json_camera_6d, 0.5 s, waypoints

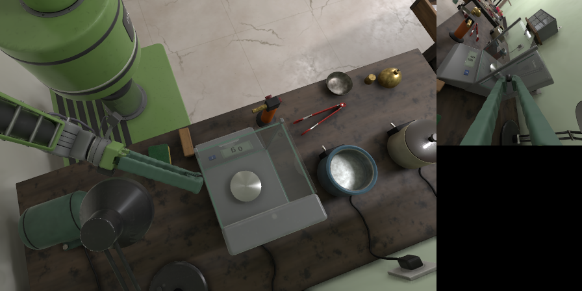R -63 90 667, 91 34 22, 16 20 -97, 14. Camera 860, -1 -29 -96
{"arm": {"position": [-0.063, 0.090, 0.667], "rotation": [0.372, -0.919, -0.133, 0.159, 0.204, -0.966], "gripper": 0.014}}

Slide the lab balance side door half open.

{"arm": {"position": [-0.049, 0.126, 0.657], "rotation": [0.372, -0.919, -0.130, 0.156, 0.200, -0.967], "gripper": 0.007}}
